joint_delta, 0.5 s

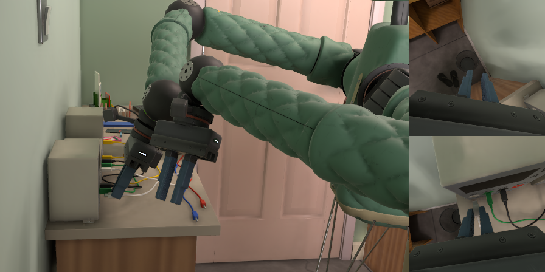R joints 105 -3 -104 100 -105 72 -89, 641 337 59, 42 12 -90, 29 -96 0, 13. L joints 123 87 -115 141 -108 107 -64, 504 498 125, 18 43 -88, 92 -39 0, 20. Torso joints 467. Camera 356 1297 448, 11 -96 -26, -99 -13 5

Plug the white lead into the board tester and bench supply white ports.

R498499498494498497496487 L500501500501500500499500
